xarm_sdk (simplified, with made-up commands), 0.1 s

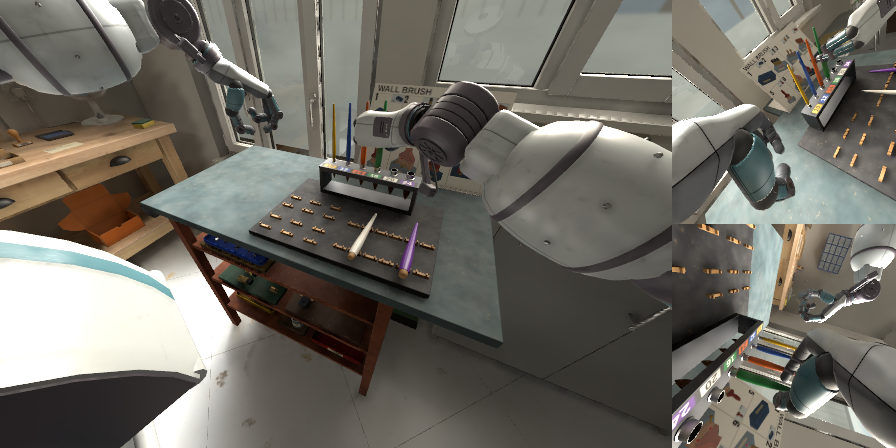R 704 386 206, 83 46 -32, -48 88 4, 10, tips 22 37 153, 23 79 155, 8 56 91. L 522 652 188, -1 -1 -100, -98 17 1, 9, tips 24 -37 133, 27 -78 135, 9 -54 93. Camera 240 61 389, 53 55 -64, 72 -69 0
right.set_servo_cartesian([703.8, 386.3, 206.3, 172.3, 71.4, -158.8])
right.set_gripper_position(71)
right.move_thumb(21.8, 37.3, 153.5)
right.move_index(23.3, 79.2, 154.7)
right.move_middle(8.3, 55.9, 90.7)
left.set_servo_cartesian([521.8, 651.9, 187.6, 179.7, -0.4, -100.0])
left.set_gripper_position(61)
left.move_thumb(24.1, -37.3, 133.4)
left.move_index(26.6, -78.4, 135.5)
left.move_middle(8.7, -54.1, 92.8)

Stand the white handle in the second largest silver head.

right.set_servo_cartesian([685.6, 376.1, 211.7, 172.1, 70.3, -158.9])
right.set_gripper_position(95)
right.move_thumb(21.8, 34.4, 153.4)
right.move_index(23.3, 82.0, 154.7)
right.move_middle(8.2, 55.0, 91.7)
left.set_servo_cartesian([522.0, 651.8, 187.6, 179.7, -0.4, -100.0])
left.set_gripper_position(62)
left.move_thumb(24.1, -36.9, 133.3)
left.move_index(26.7, -78.2, 135.3)
left.move_middle(8.7, -54.1, 92.9)
